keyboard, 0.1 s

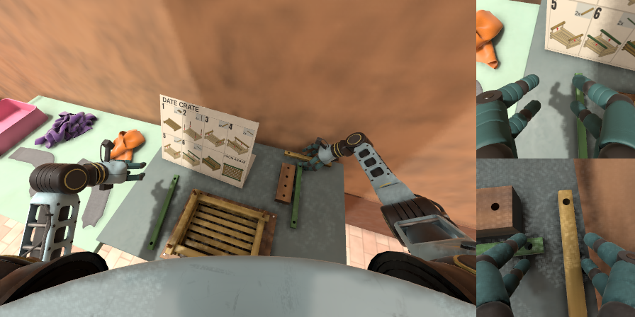R 317 656 414, -55 81 22, 38 1 92, 66, tips 19 -41 131, 19 41 131, -19 41 131, -19 -41 131. L -359 503 279, 8 82 57, 99 0 -15, 38, tips 19 27 131, 19 -27 131, -19 -27 131, -19 27 131. Base. Head 0 57. Camera 1488, 0 84 54, 100 0 0

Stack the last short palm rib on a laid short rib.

R> x21 thumb 0 6 0 index 0 -4 0 middle 0 -4 0 ring 0 4 0
